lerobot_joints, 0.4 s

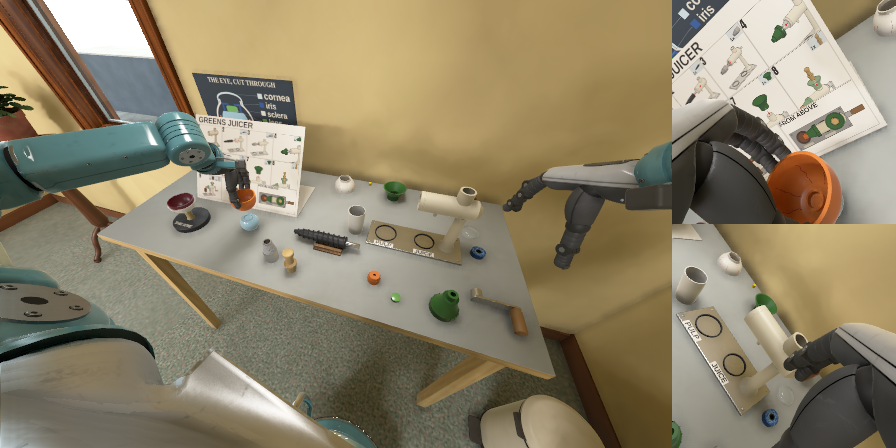R joints 108 45 -85 113 -100 71 -137, 486 -123 295, 0 0 -100, 87 49 0, 96, tips 15 -12 123, 21 106 124, 4 106 125. L joints 35 92 -32 116 58 -68 63, 440 488 181, 0 0 -100, -87 -50 0, 61, tips 15 -8 125, 21 -84 125, 4 -83 125. Torso joints 345. Base. Camera 128 38 544, 63 33 -70, 46 -89 0
{"right_j1.pos": 108.3, "right_j2.pos": 45.2, "right_j3.pos": -84.8, "right_j4.pos": 113.3, "right_j5.pos": -100.4, "right_j6.pos": 71.3, "right_j7.pos": -137.4, "right_grip.pos": 100, "right_thumb_x.pos": 15.0, "right_thumb_y.pos": -12.0, "right_thumb_z.pos": 123.1, "right_index_x.pos": 21.2, "right_index_y.pos": 105.7, "right_index_z.pos": 124.2, "right_middle_x.pos": 4.1, "right_middle_y.pos": 106.3, "right_middle_z.pos": 125.3, "left_j1.pos": 35.2, "left_j2.pos": 91.7, "left_j3.pos": -32.2, "left_j4.pos": 116.4, "left_j5.pos": 57.8, "left_j6.pos": -67.6, "left_j7.pos": 62.6, "left_grip.pos": 63, "left_thumb_x.pos": 15.3, "left_thumb_y.pos": -8.0, "left_thumb_z.pos": 124.6, "left_index_x.pos": 20.9, "left_index_y.pos": -84.3, "left_index_z.pos": 125.3, "left_middle_x.pos": 3.8, "left_middle_y.pos": -83.5, "left_middle_z.pos": 125.1, "t1.pos": 344.5, "forward.pos": 0.0, "left.pos": 0.0, "turn_left.pos": 0.0}

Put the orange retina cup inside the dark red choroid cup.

{"right_j1.pos": 108.4, "right_j2.pos": 45.1, "right_j3.pos": -84.9, "right_j4.pos": 113.3, "right_j5.pos": -100.4, "right_j6.pos": 71.3, "right_j7.pos": -137.3, "right_grip.pos": 100, "right_thumb_x.pos": 15.0, "right_thumb_y.pos": -12.0, "right_thumb_z.pos": 123.1, "right_index_x.pos": 21.2, "right_index_y.pos": 105.6, "right_index_z.pos": 124.3, "right_middle_x.pos": 4.0, "right_middle_y.pos": 106.3, "right_middle_z.pos": 125.3, "left_j1.pos": 35.5, "left_j2.pos": 99.5, "left_j3.pos": -40.4, "left_j4.pos": 100.7, "left_j5.pos": 64.1, "left_j6.pos": -56.4, "left_j7.pos": 60.0, "left_grip.pos": 48, "left_thumb_x.pos": 16.4, "left_thumb_y.pos": -23.2, "left_thumb_z.pos": 123.5, "left_index_x.pos": 20.4, "left_index_y.pos": -73.5, "left_index_z.pos": 124.6, "left_middle_x.pos": 4.0, "left_middle_y.pos": -78.0, "left_middle_z.pos": 124.4, "t1.pos": 344.5, "forward.pos": 0.0, "left.pos": 0.0, "turn_left.pos": 0.0}
